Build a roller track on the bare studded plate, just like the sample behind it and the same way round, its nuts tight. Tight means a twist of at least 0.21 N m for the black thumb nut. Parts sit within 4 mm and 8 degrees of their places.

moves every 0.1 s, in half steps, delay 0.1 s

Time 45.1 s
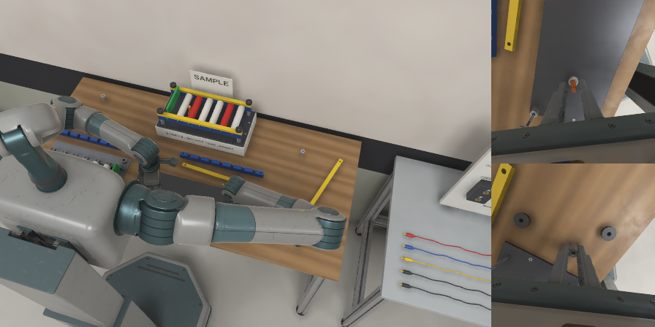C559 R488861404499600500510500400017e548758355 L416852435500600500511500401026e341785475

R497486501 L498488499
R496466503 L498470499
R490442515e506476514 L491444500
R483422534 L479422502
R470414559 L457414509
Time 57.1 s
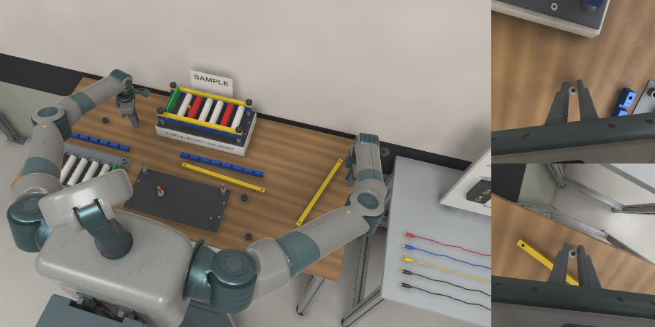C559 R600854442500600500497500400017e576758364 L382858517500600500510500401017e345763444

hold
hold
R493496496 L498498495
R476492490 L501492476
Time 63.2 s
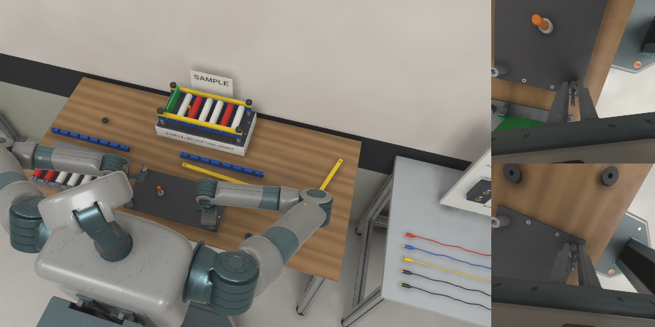C559 R467859401500600500497500400017e548782380 L388859424500600500510500401017e306768420

hold
L501498498
hold
hold
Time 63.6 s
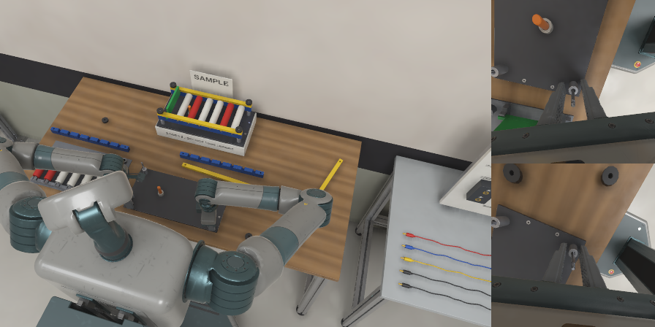C559 R467859401500600500497500400032e548782380 L388859424500600500510500401032e306768420

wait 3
R501494498 L501494498
R501474498e503482511 L501476498
R501448498 L500450500
R501412498 L494420508
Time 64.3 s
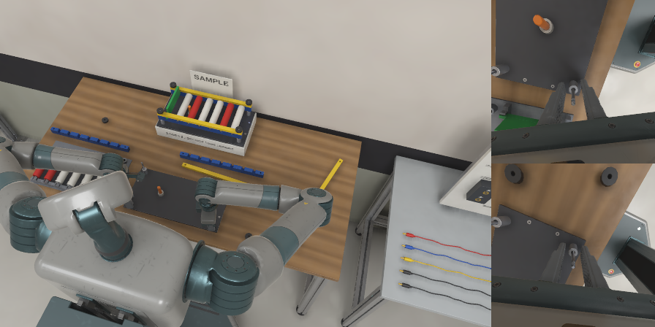C559 R467857401500600500497500400032e548781381 L388857424500600500510500401032e306767420

R502388501 L485402519e479440510
R503386524500502500500 L465408545500506500500
R506404553500506500500 L447430572500512500500
R510444590500510500500 L432460593499516502500
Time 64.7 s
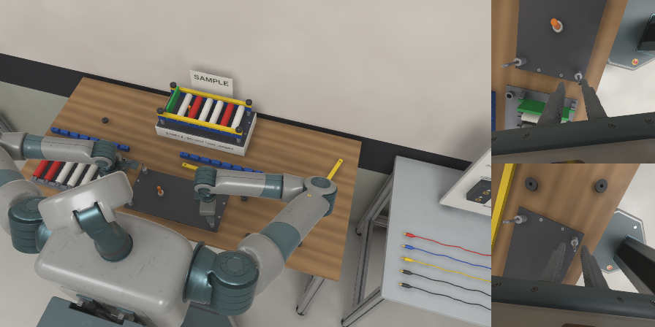C559 R467839403500600501496501400032e550773386 L385843428501600499508499400036e302758421

R511480618498514499500 L415472625504516502500
R511508636498516499500 L416492614502518501500
R513516637500516500500 L419502609502516501500
R515516636502516501500 L421500605502516501500
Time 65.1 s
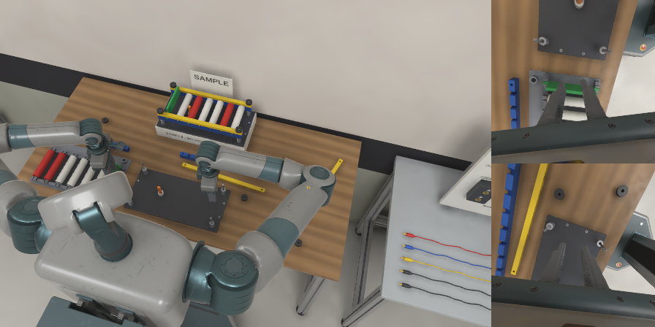C559 R469836423500600499488499401032e548766391 L372839447501600499498499400032e296750417

R516516634504516500500 L424498605502516501500
R516516634504516500500 L424498605502516501500
R515518636503514499500e442488538 L423498606502516501500
R514520633503514499500e435492539 L421500605502516501500
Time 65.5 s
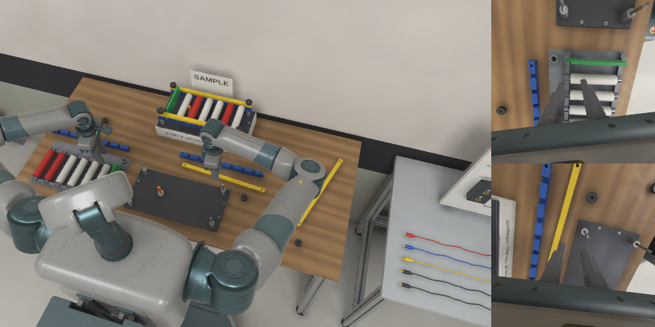C559 R472839446500600499479499402032e541765396 L359840465501600499489499401032e294747416

R514526622503514499500e432494537 L423500606502516501500
R511538589 L424500605504516502500
R509544552504506500500 L426498604504516502500
R505536521 L430506597504516502500
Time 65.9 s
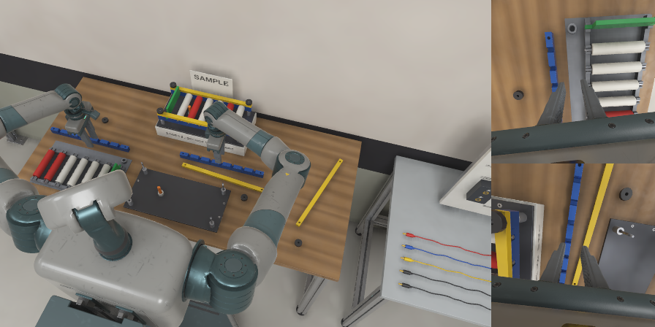C559 R473844466500600499472499404032e531764402 L345840484500600499479499402032e296747418

L436518584502514501500
L456534558502510501500e541520535
L474542534e534520526
L491534513
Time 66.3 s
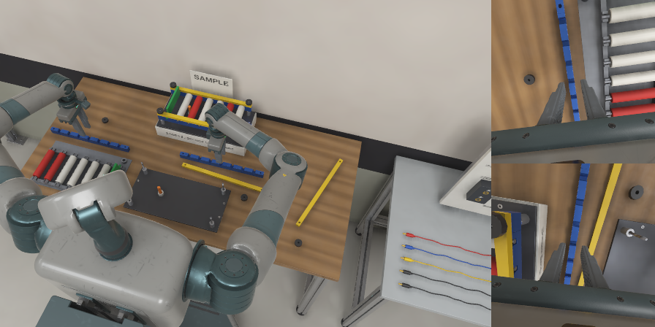C559 R474847467500600500472500404032e528766402 L335844498501600499472499404032e302749423

hold
hold
hold
hold
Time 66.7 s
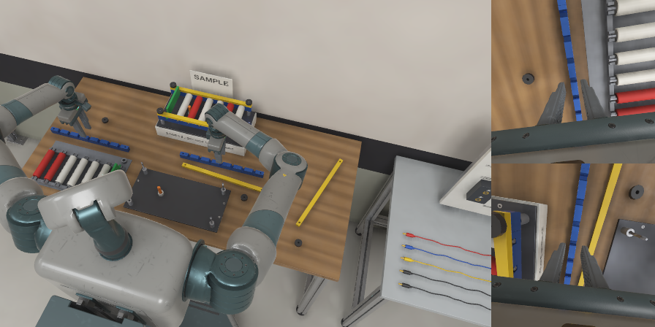C559 R474847467500600500472500404032e529766402 L334848499500600499471500404032e304751425

R502516496 L502514496
R502534496 L503534495502500501500
R502554496 L503552495
R501560498500500500500 L502560496
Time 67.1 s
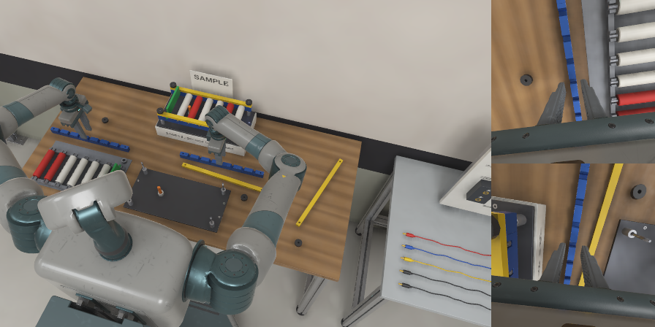C559 R474851467500600500472500404032e528767402 L335851499500600500471500404032e304752425

R501558498 L502558496
R501550498 L501548498
R501530498 L501528498
hold
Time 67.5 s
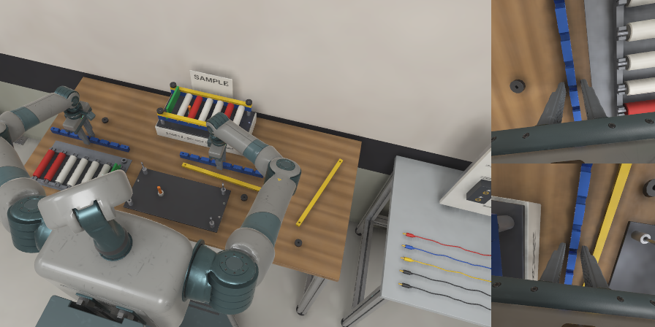C559 R474861467500600500472500404032e525772401 L334861499500600500471500404032e307757426

L502500496
hold
hold
R501498498500500500468 L501498498500500500468
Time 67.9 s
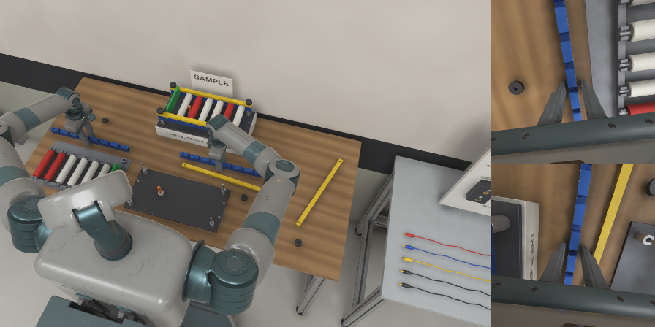C559 R474862467500600500472500404032e524774401 L335862499500600500471500404032e308758426

hold
hold
L502496496
R502494496 L502492496
R505476496 L502472496
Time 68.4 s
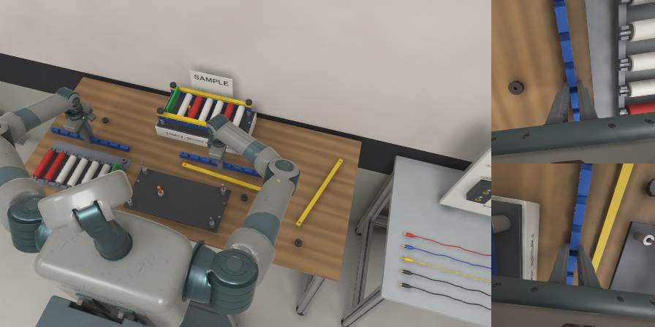C559 R474862467500600500472500404016e524774401 L335862499500600500471500404016e308758426

R513452493 L505446496
R538428488e546462499 L514410487
R567418478e572456487 L527388474
R596422471e590456474 L548390451
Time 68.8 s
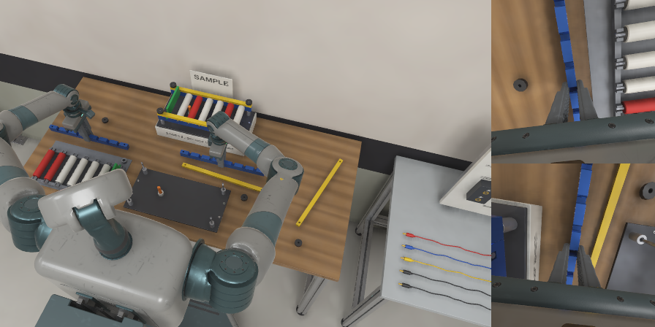C559 R476856467500600500472500404016e528771401 L335856499500600500471500404016e305755425

R610428465e595460464 L567408431
R617434466e594462458 L585440413
R618438464e589462454 L596462405e488484492
R617440466e584462451 L599478400e496494498
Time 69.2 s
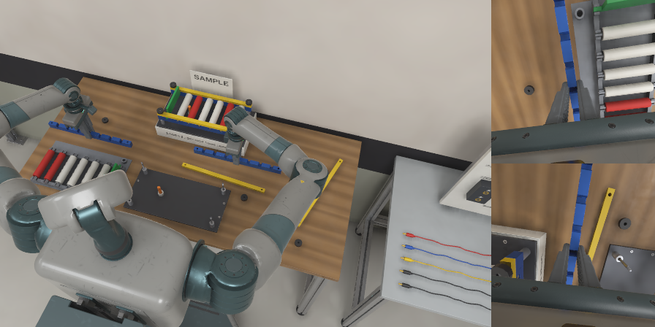C559 R493844462500600500472500404016e545763394 L345840489499600501472501404016e298747421

R615438465e580462449 L601482399e504498505
R615440465e574462448 L601484399
R608446466e566464451 L601484399
R585470474 L601484399
